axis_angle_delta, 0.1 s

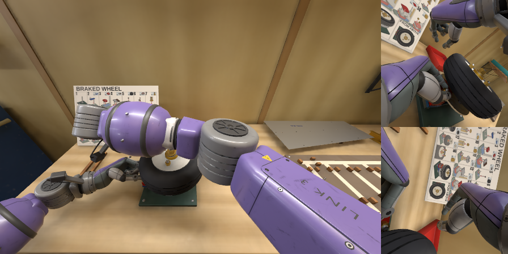R 582 162 963, 40 -66 -64, 75 63 -18, 8, tips 15 31 124, 15 63 125, 7 43 74, -10 41 66. L 449 157 908, -18 -97 -17, -98 18 2, 0, tips 15 -36 124, 16 -58 125, 7 -45 63, -10 -43 56. Base. Head 0 34. Camera 192 0 1271, 83 0 -56, 0 -100 0

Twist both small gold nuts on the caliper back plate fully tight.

right position: 0.0 0.0 0.0; gripper: 0.8; thumb: 0.0 0.0 0.0; index: 0.0 0.0 0.0; middle: 0.0 0.0 0.0; ring: 0.0 0.0 -0.1
left position: 0.0 0.1 0.0; rotation: 0.00 0.00 1.00 1.5; gripper: 0.0; thumb: 0.1 -0.2 -0.1; index: 0.1 0.2 -0.1; middle: 0.0 0.0 0.0; ring: 0.0 0.0 0.0
base: 0.0 0.0 0.0
